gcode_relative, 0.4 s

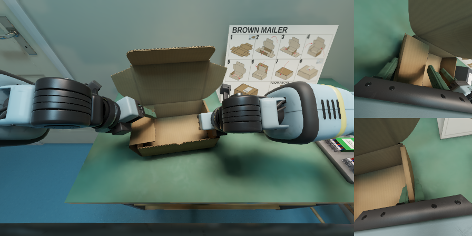R 508 -113 29, 56 8 -83, 14 -99 0, 9. L 473 116 82, 50 -33 -80, 13 -88 45, 78. Base. Head 0 50. Camera 226 0 387, 65 0 -76, 0 -100 0

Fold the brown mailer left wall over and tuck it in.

T1 G91 G1 X0.0 Y0.0 Z0.0 A0.0 B0.0 C0.0 S6.8
T2 G91 G1 X1.5 Y-10.1 Z-4.7 A16.0 B0.1 C0.4 S63.2
